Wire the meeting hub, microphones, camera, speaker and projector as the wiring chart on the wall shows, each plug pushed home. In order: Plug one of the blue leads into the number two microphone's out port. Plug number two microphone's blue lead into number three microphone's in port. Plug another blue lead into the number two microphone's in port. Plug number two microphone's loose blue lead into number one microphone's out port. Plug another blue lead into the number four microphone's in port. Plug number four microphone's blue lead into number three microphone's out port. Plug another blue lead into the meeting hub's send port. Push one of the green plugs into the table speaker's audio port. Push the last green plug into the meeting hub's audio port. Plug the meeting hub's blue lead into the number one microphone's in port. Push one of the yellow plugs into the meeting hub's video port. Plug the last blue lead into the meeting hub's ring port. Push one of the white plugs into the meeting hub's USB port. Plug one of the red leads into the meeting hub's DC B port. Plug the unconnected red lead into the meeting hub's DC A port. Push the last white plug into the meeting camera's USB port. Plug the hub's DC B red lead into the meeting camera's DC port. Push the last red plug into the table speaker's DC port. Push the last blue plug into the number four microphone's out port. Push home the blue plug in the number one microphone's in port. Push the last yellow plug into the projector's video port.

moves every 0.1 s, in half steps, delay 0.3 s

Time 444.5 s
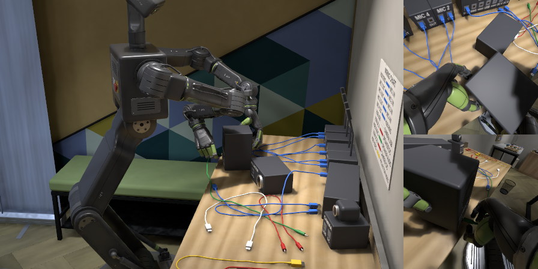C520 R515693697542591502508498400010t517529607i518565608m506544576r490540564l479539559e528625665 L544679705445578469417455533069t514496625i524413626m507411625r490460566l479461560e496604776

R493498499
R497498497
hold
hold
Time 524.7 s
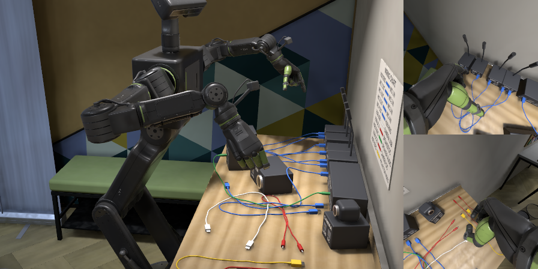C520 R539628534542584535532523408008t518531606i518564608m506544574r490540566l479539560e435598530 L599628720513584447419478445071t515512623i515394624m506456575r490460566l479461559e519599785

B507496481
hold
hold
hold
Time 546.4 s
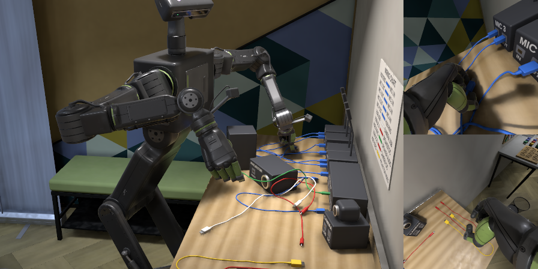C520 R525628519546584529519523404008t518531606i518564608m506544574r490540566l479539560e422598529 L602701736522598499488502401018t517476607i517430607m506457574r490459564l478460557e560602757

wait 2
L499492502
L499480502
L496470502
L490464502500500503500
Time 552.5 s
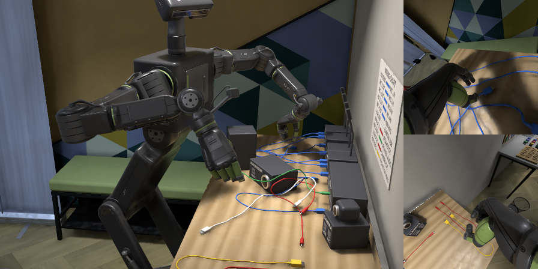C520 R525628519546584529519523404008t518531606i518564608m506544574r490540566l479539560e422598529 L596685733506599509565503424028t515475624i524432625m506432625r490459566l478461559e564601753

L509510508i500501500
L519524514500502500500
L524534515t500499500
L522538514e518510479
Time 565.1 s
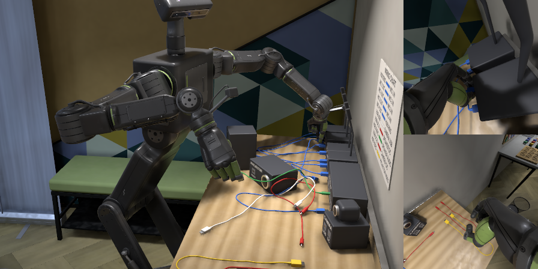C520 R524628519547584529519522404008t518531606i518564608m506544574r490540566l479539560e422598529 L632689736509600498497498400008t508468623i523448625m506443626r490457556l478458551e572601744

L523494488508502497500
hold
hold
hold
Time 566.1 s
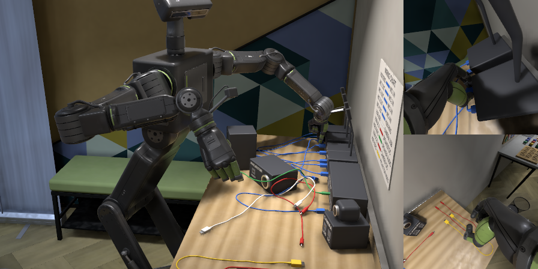C520 R524628519547584529519522404008t518531606i518564608m506544574r490540566l479539560e422598529 L632689736509600504497504400007t505468622i523448624m506444626r490457556l478458551e573602742

Lt503506500i500489500m499490499r500501502l500501501
L497494500t508505501i499487500r500503503l501502505
L493484502t510503502i499491501m500495500r500502506l500501503
L489472504t506498501r500501504l500502505
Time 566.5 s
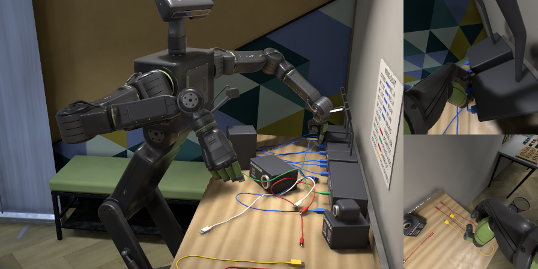C520 R525628518546584529519523404008t518531606i518564608m506544574r490540566l479539560e422598529 L633689736510599503496503400013t505472622i525446625m507441626r490457556l478458551e572602744

L479466506501500493500t503496501l500501504
L468466507501500487500r500500502
L464474508499500486500r500500502
L471482506499500489500r500500502l501500501
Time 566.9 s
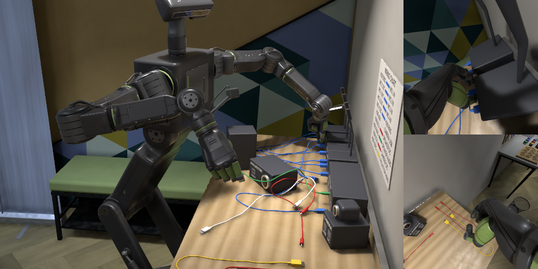C520 R525628519546584529519523404008t518531606i518564608m506544574r490540566l479539560e422598529 L631686736510599503496503400027t514476624i523434625m506434625r490460561l478460555e571600746

L483490504499500492500r500500502l501500501
Lr500500502
Lr500500502
hold
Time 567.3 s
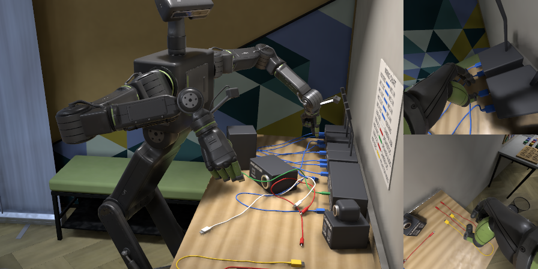C520 R525628519546584529519523404008t518531606i518564608m506544574r490540566l479539560e422598529 L625681738519598503497503400023t515473624i523434625m506434625r490460563l478461559e564599753

hold
hold
Lt500501500i500498500m500501499
Lt500509502i499488503m499508494
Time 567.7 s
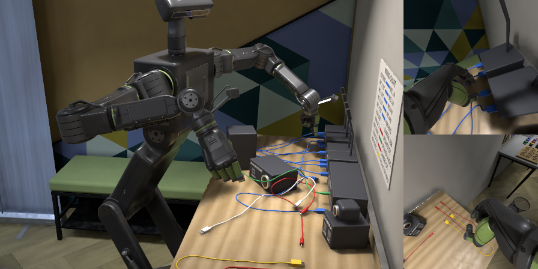C520 R525628519546584529519523404008t518531606i518564608m506544574r490540566l479539560e422598529 L625681738521598502497503400023t515473624i523434625m506434625r490460566l479461559e563598754

Lt500523502i496474502m499521476
Lt500533500i494467499m500521461
Lt500530497i494473496m501513460
Li495485496m501502477
Lm500501490
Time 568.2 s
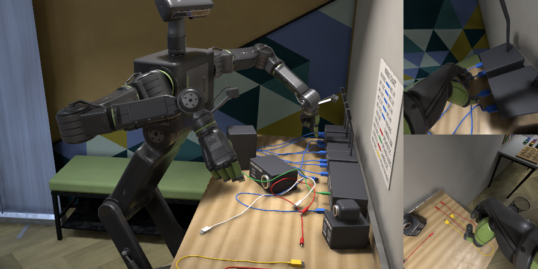C520 R525628519546584529519523404008t518531606i518564608m506544574r490540566l479539560e422598529 L625681738521598502497503400040t515487627i521415628m505450609r490460566l479461559e563599754

Lm500499495
hold
L498506499500504497500t501486501i500511502m500499498
L498518496498514490500t501485501
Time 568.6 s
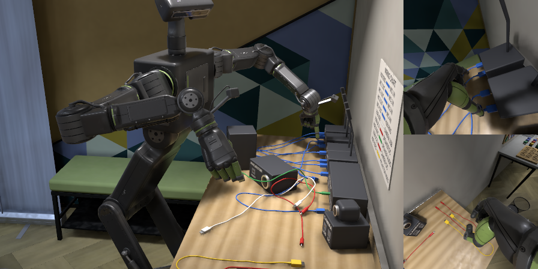C520 R525628519546584529519523404008t518531606i518564608m506544574r490540566l479539560e422598529 L625681738521598502497503400070t514511623i515395624m506457577r490460566l479461559e563599754

L498526493497522485500t500487499i500513501
L498524493496522483500t500491494i500511493
L497518495496516489500t500489486i500510489
L497508497498508493500t501490484i501511483
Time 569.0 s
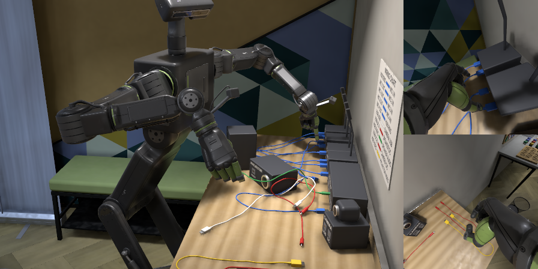C520 R525628519546584529519523404008t518531606i518564608m506544574r490540566l479539560e422598529 L625684736527596499488503401051t515497624i515407626m506456574r490460566l479461559e562599756

Lt501491488i501510488
Lt501488494i501510493
Li501510498
Lt501489499i502512500
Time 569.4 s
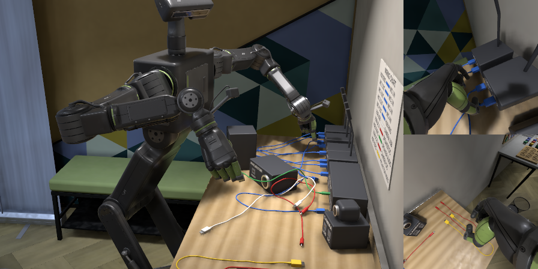C520 R525628519546584529519523404008t518531606i518564608m506544574r490540566l479539560e422598529 L625687735532595495480502402032t516485610i516421611m506456574r490460566l479461559e560600757

Li501510500
Li501505500
Lt500496500i500503500
Lt500498498i502509496m500500499r500500499l500500499
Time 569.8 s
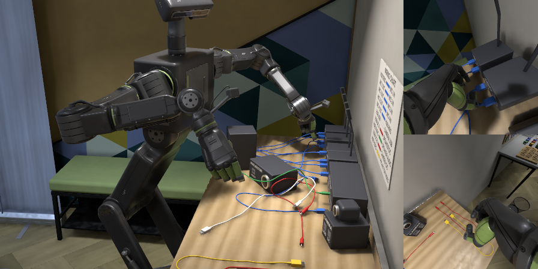C520 R525628519546584529519523404008t518531606i518564608m506544574r490540566l479539560e422598529 L625687735532595495481502402013t517473606i518434608m506456574r490460566l479461559e560600757

Lt500501500i500501500m500501500r500500501l500500501
Lt501497498i501505498m500500499r500500499l500501500
L499504502t500499501i499496502m500500501r500500501l500500501
L499514502
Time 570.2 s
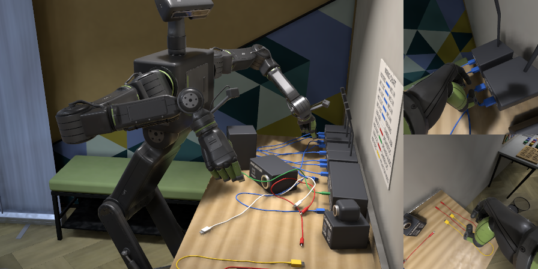C520 R525628519546584529519523404008t518531606i518564608m506544574r490540566l479539560e422598529 L625687735532595496481502402004t517468605i519442606m506456574r490460565l479461559e560600757

L500522500
L500524500
L500522500e513498488
L499520502e512498489
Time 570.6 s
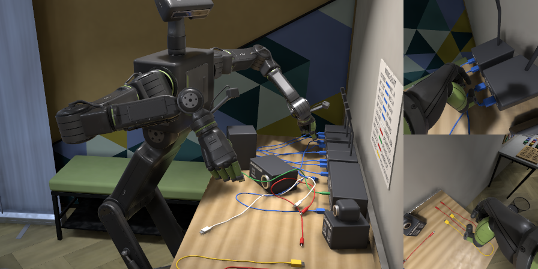C520 R525628519546584529519523404008t518531606i518564608m506544574r490540566l479539560e422598529 L625689736532595496481502402004t518467606i518439608m506457574r490460566l478461560e561600757

L498512499e504502495
L496504502499500502500e501504498
Le500496500
hold
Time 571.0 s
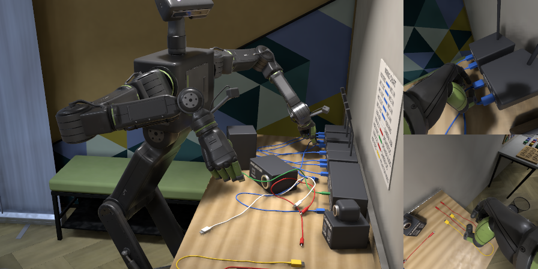C520 R525628519546584529519523404008t518531606i518564608m506544574r490540566l479539560e422598529 L626694735532595495480502402005t518467606i518439608m506457575r490460566l478461560e564601754

L500498500
hold
Li500501500
Lt500495500i500505500
hold
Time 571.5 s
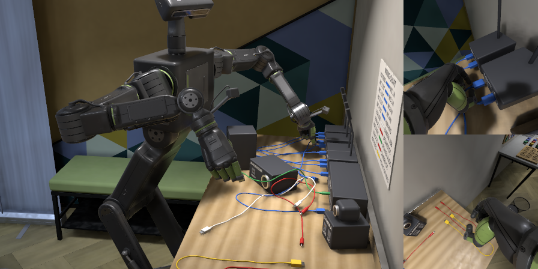C520 R525628519546584529519523404008t518531606i518564608m506544574r490540566l479539560e422597529 L625694736532595495480501402005t518467606i518439608m506457575r490460566l478461560e564601754

L500500500t500496500i501505500
Lt500503500i501505500
Li501505500
Lt500503500i500505499
Li500505499
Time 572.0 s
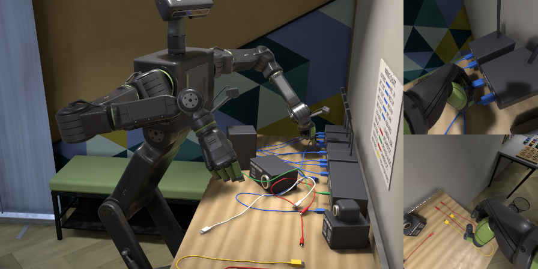C520 R525628519546584529519523404008t518531606i518564608m506544574r490540566l479539560e422597529 L625694735532595495480501402000t517464607i519444608m506457575r490460566l478461560e564601754

Li500505499
Lt501495498i501504497m500500499r500500499l500500499
Lt502487494i503511492m500500497r500500497l501500497
Lt503480489i504516487
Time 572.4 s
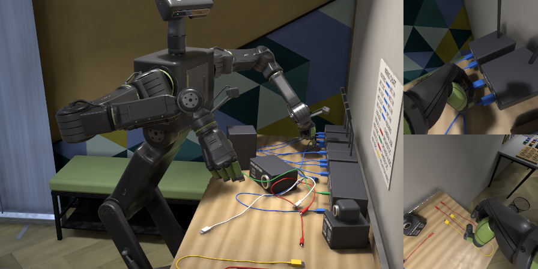C520 R525628519546584529519523404008t518531606i518564608m506544574r490540566l479539560e422597529 L626694736532595495480501402000t517467606i519449608m506457574r490460566l478461560e564601754

Lt503479488i505518486m500500497r500500497
L499498502t503479488m500500497r500500497l501500497
Lt503479488i504518486m500500497r500500497
Lm500500497r500500497
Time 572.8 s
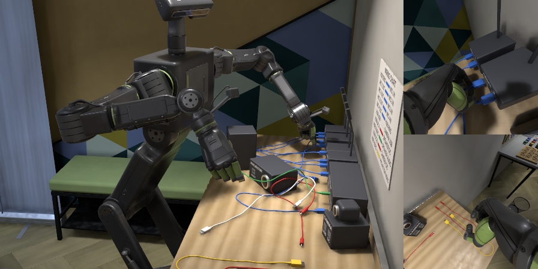C520 R525628519546584529519523404008t518531606i518564608m506544574r490540566l479539560e422597529 L625694736532595495480501402000t518464605i519450607m506457572r490460564l479461558e564601754

Lm500500497r500500497l500500498
Lm500500497l500500498
Lm500500497r500499497l500500498
Lm500500497l500499498
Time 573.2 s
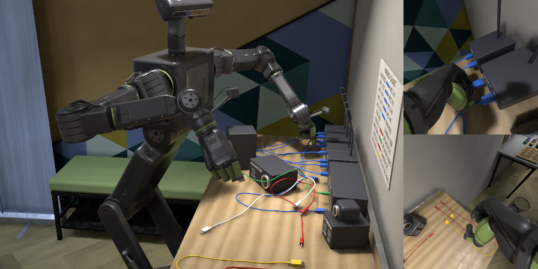C520 R525628519546584529519523404008t518531606i518564608m506544574r490540566l479539560e422597529 L625694736532595495480501402000t518463605i520450607m506456568r490460560l479461555e564601754

Lt502484491i503515489m500500497
Lt501488494i502512493m500500497r499499498l500499498
L500500500t502485492i503515490m500499498l500499499
L503502497r499499499
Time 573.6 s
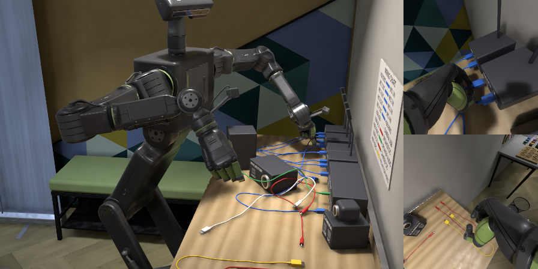C520 R525628519546584529519523404008t518531606i518564608m506544574r490540566l479539560e422597529 L625694736532595495481501402000t517463605i520450607m506456564r491459557l479460552e564601754

L505502494m500499500r500498500l500499500
L511498494500498500500t503482489i504517487
L515496492500496500500t504479487i505520484
L518496492500496500500t504477485i505522481
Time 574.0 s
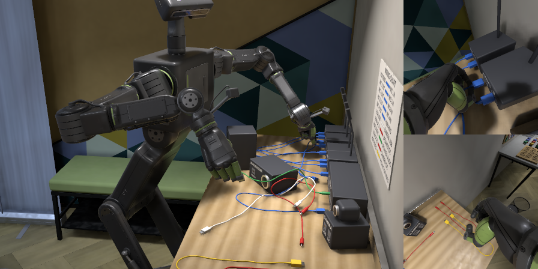C520 R525628519546584529519523404008t518531606i518564608m506544574r490540566l479539560e422597529 L626695735532595495481501402000t517463605i520450607m506455562r490459556l478459551e564601753

L523494491500496497500t505475483i506524479
L528494490500496497500t506474481i507525476
L529492488498496499500t506473480i507526475
L532492488t507473478i507526474
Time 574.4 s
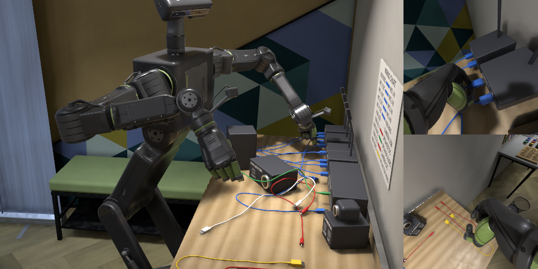C520 R524628519547584529519522404008t518531606i518564608m506544574r490540566l479539560e422597529 L626695735531595496484501401000t517461604i520450607m507455562r490457556l478458551e565602752

L535492488498498499500
L536490486t507473477
Li507527473
L537492487
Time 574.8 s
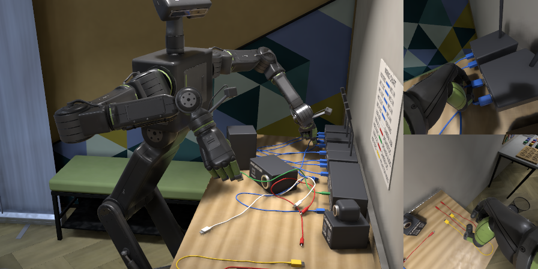C520 R524628519547584529519522404008t518531606i518564608m506544574r490540566l479539560e422597529 L626695735531595497487502401000t516458605i520451607m507455562r490457556l478458551e567602750

Li508528472
L536492486498502499500
L536490486
L536490486
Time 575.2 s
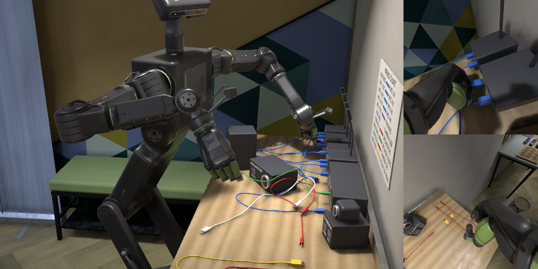C520 R524628519547584529519522404008t518531606i518564608m506544574r490540566l479539560e422597529 L627695735532595498488502401000t515458605i519450607m507455562r490457556l478458551e567602750

hold
hold
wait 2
L536492483
hold
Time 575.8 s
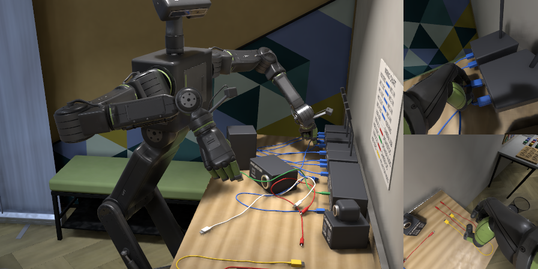C520 R524628519547584529519522404008t518531606i518564608m506544574r490540566l479539560e422597529 L627695735532595498489502401000t515457605i519449607m507455562r490457556l478458551e568602749

hold
hold
hold
hold
hold
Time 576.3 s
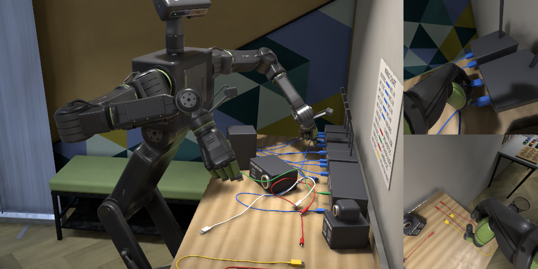C520 R524628519547584529519522404008t518531606i518564608m506544574r490540566l479539560e422597529 L627695735532595498489502401000t515457605i519449607m507455562r490457556l478458551e568603749

hold
L531488482
L533488481
L533488481
L534488479
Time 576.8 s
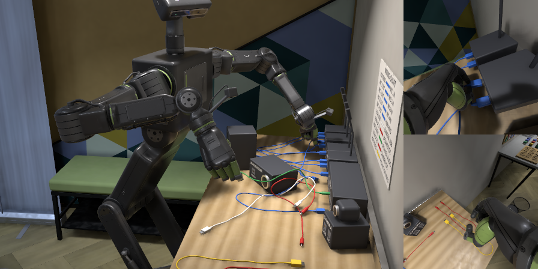C520 R524628519547584529519522404008t518531606i518564608m506544574r490540566l479539560e422597529 L627695735532595498489502401000t515457605i519449607m507455562r490457556l478458551e568603749

hold
hold
hold
hold
hold
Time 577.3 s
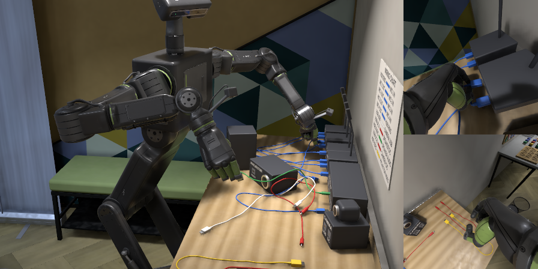C520 R524628519547584529519522404008t518531606i518564608m506544574r490540566l479539560e422597529 L627695735531595498489502401000t515456605i519449607m507455562r490457556l478458551e568603749

L531488482
L530486481
L530486481
L530486481
L530486481
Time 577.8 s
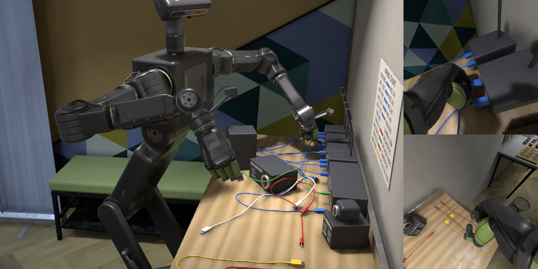C520 R524628519547584529519522404008t518531606i518564608m506544574r490540566l479539560e422597529 L628696734532595498489502401000t515456605i519449607m507455562r490457556l478458551e568603749

hold
hold
hold
hold
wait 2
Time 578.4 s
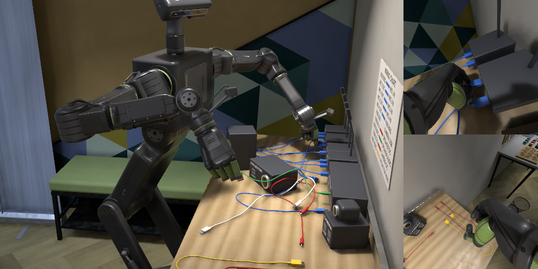C520 R524628519547584529519522404008t518531606i518564608m506544574r490540566l479539560e422597529 L628696734531595498489502401000t515456605i519449607m507455562r490457556l478458551e568603749

L527488484
hold
L527490484
hold
hold
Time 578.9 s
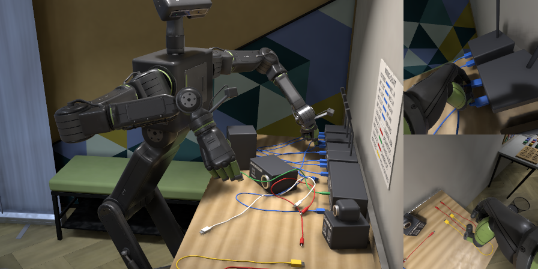C520 R524628519547584529519522404008t518531606i518564608m506544574r490540566l479539560e422597529 L628695733532595498489502401000t515456605i519449607m507455562r490457556l478458551e568603748

L529488485
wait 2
L519490490500506497500t507478480i507526476m500500501
L512492495500510497500t505489490i504514488m500500502r500502503l501502502
L504496498500510500500t503505500i500497498m500501507r500501505l500501504
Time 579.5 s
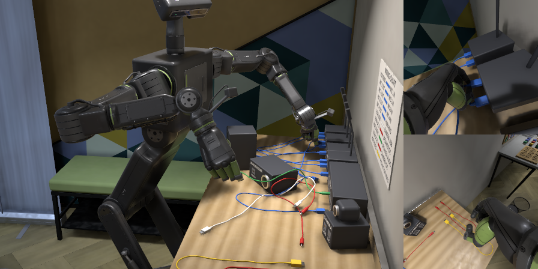C520 R524628519547584529519522404008t518531606i518564608m506544574r490540566l479539560e422597529 L628695733531595498489502401000t515456605i519449607m507455562r490457556l478458551e569603748

L497496500499510502500t502511503i498489501m500501510r500502506l501502505
L495492503500508500500t503512504m500501510l500501504
L493486505500506500500t502512503i499491501m499500507r500500502l500500502
Lt502509501m499499505r500500502l500500502
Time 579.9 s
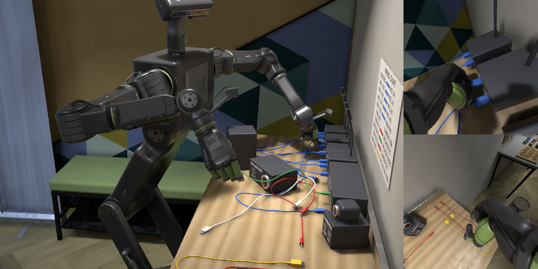C520 R525628519546584529519523404008t518531606i518564608m506544574r490540566l479539560e422597529 L627696733532595496483502401000t516458604i519447606m507456566r490459560l478460554e567602750

Lt501507500i500499500m500500502r500500502
Li500501500m500500499r500500502
Lt501502499r500500502l501500502
Lt501500499
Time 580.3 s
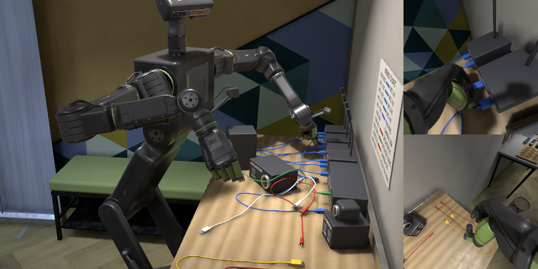C520 R525628519546584529519523404008t518531606i518564608m506544574r490540566l479539560e422597529 L627694734532595495480502402008t518470607i518437608m506456576r490459563l478461557e565602752

Lt501499499
Lt501498499
Lt501497499
L497496500t501497498
L491494498t501497498
L486492498t501497498
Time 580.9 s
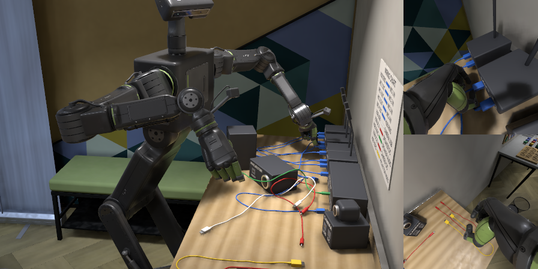C520 R525628519546584529519523404008t518531606i518564608m506544574r490540566l479539560e422597529 L627694734532595495480502402010t517472607i518438608m506457574r490459566l479461560e565602752

L484486497t500497499
L486476498
L487466499t499498500
L490460502t499500501
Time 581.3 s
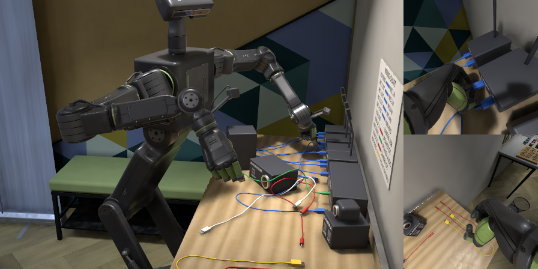C520 R525628519546584529519523404008t518531606i518564608m506544574r490540566l479539560e422597529 L626694733532595495480502402008t519470606i518438608m506457574r490459566l479461560e565602753

L492462503
L492468503
L495480503
hold
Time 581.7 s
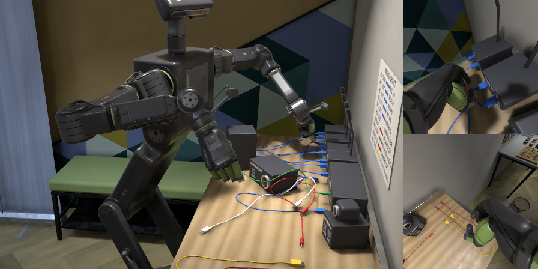C520 R525628519546584529519523404008t518531606i518564608m506544574r490540566l479539560e422597529 L623688733532595495480502402005t518467606i518438608m506457574r490459566l479461560e561600756

hold
hold
hold
L495494485t499510502i499491500
